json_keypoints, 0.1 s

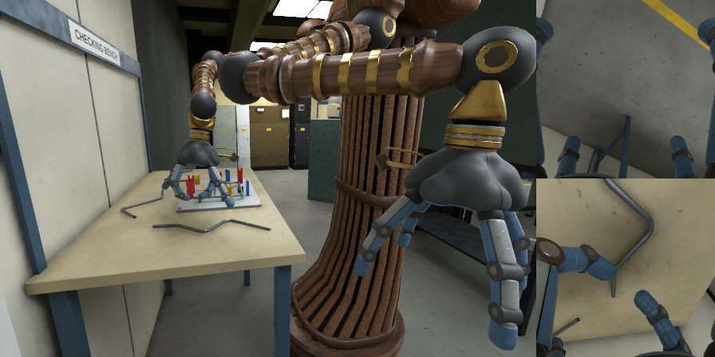R 619 215 90, 16 13 -98, 69 69 20, 38, tips 0 -29 162, 146 0 157, 0 28 163, -146 0 157. L 236 722 119, 9 1 -100, -24 -97 -3, 195, tips 0 110 179, 110 0 179, 0 -110 179, -110 0 179. Base. Camera 543 999 344, -19 -95 -24, -98 20 0
{"right": {"points": [600.5, 198.6, 207.1, 599.2, 194.8, 83.8, 639.2, 234.4, 95.6], "thumb": [0.0, -28.7, 162.3], "index": [146.1, 0.0, 157.4], "middle": [0.1, 28.4, 163.1], "ring": [-145.7, 0.0, 157.4]}, "left": {"points": [225.2, 720.6, 238.9, 210.2, 617.0, 116.2, 261.2, 826.2, 122.5], "thumb": [0.0, 109.8, 178.8], "index": [109.8, 0.0, 178.8], "middle": [0.0, -109.8, 178.8], "ring": [-109.8, 0.0, 178.8]}, "base": [0.0, 0.0, 0.000]}

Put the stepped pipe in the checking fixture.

{"right": {"points": [623.2, 222.8, 178.9, 610.4, 206.1, 57.2, 649.0, 249.3, 61.1], "index": [147.4, 0.0, 156.8], "middle": [0.1, 28.3, 163.1], "ring": [-145.3, 0.0, 157.5]}, "left": {"points": [225.1, 720.4, 239.7, 210.3, 617.0, 116.9, 261.3, 826.1, 123.5]}, "base": [0.0, 0.1, 0.000]}
